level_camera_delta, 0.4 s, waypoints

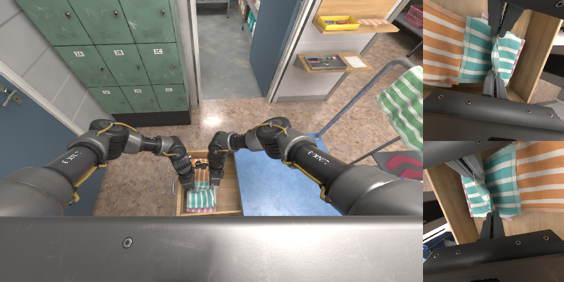R -1 822 237, -15 91 -39, -6 38 92, 3. L -87 823 220, 22 91 -35, 6 -37 -93, 2. Base. Head 0 58. Camera 1624, 0 85 53, 100 0 0

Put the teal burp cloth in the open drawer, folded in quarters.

R499507516500500500501 L499505516500500500501 B500500500 E500500
